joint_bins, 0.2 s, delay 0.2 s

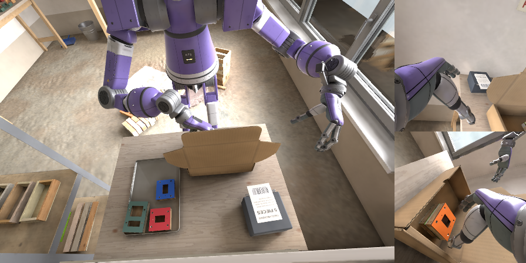R joints 44 31 -59 122 27 -59 -30, 397 30 94, 56 0 -83, 1 100 1, 79, tips 15 0 124, 24 93 126, 7 94 126, -10 40 66. L joints 1 47 28 108 83 -55 19, 435 364 191, 24 -66 -71, -96 -26 -9, 96, tips 15 12 123, 21 -106 124, 4 -106 125, -13 -107 122. Torso joints 497. Base. Camera 743 50 690, -58 -6 -81, 4 99 -10

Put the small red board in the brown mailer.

110 150 146 143 130 135 150 211 128 128 128 128 128 128 128 128 128 128 128 128 128 128 128 128 128 128 128 255 128 128 128 128 128 128 128 128 128 128 128 128 128 128 128 128
